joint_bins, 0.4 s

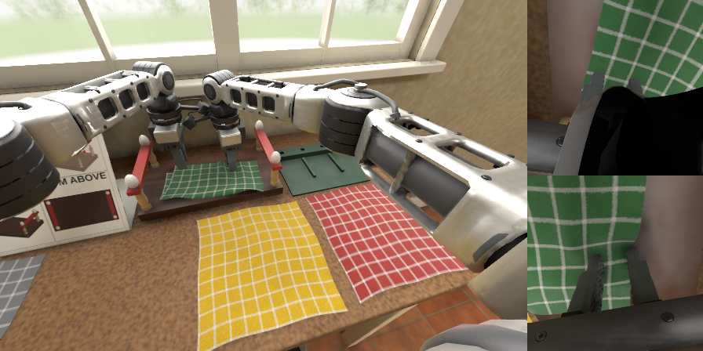R joints 86 7 -89 44 88 -89 -55, 583 -81 40, -3 0 -100, 100 3 -3, 24. L joints 90 -4 -94 28 94 -88 -65, 601 46 66, 0 -1 -100, -99 12 0, 23. Torso joints 307. Base. Head -18 42. Camera 119 -26 407, 71 -23 -67, -31 -95 0

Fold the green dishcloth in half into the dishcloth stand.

127 129 130 128 127 128 154 55 118 108 129 85 125 134 95 54 128 128 128 128 128 128
